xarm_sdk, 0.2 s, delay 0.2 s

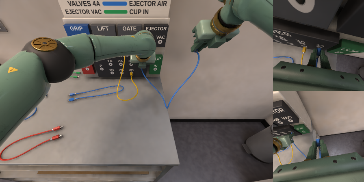R 608 -234 1086, 57 4 -82, 8 -100 0, 13. L 711 -28 940, 59 0 -81, 0 -100 0, 13. Base. Head 0 46. Camera 183 0 1287, 69 0 -72, 0 -100 0
right.set_servo_cartesian([608.5, -234.0, 1085.5, 180.0, -35.2, 4.4])
right.set_gripper_position(104)
left.set_servo_cartesian([711.1, -28.3, 940.3, -179.8, -35.8, -0.4])
left.set_gripper_position(104)
base.move(0.0, 0.0, 0.0)
head.move(0.0, 46.0)

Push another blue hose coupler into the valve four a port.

right.set_servo_cartesian([609.3, -234.2, 1084.9, 180.0, -35.1, 4.4])
right.set_gripper_position(0)
left.set_servo_cartesian([720.9, -28.5, 940.7, -179.9, -36.4, -0.5])
left.set_gripper_position(0)
base.move(0.1, -0.1, 0.0)
head.move(0.0, 45.9)
